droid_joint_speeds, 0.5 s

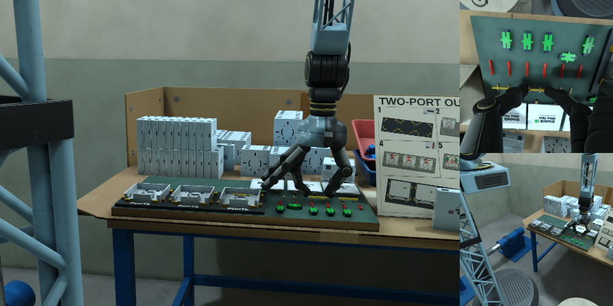R joints 26 77 14 92 -51 17 -84, 673 -161 51, 0 0 -100, -37 93 0, 30, tips 0 -28 176, 30 122 159, 0 26 178, -30 125 157. Torso joints 799. Base. Camera -257 -421 339, 86 46 -21, 47 -88 1

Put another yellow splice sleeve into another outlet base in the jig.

[0.00, 0.00, 0.00, 0.00, 0.00, 0.00, 0.00, 0.85, 0.000, 0.008, 0.000, 0.000, -0.002, 0.002, 0.000, -0.012, -0.001, 0.000, -0.003, 0.003, 0.000, 0.000, 0.000, 0.000]
